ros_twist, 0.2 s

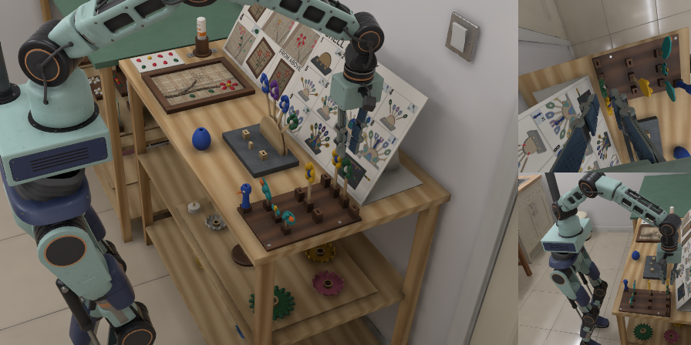R 590 -273 175, 0 3 -100, -100 1 0, 23. Base. Camera -171 -1305 1066, 37 70 -61, 89 -45 2

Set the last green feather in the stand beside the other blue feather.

twist: {linear: {x: 0.003, y: -0.022, z: -0.137}, angular: {x: -0.14, y: 0.01, z: 0.00}}
gripper: {position: 0.023}
cmd_vel: {linear: {x: 0.000, y: 0.000}, angular: {z: 0.00}}
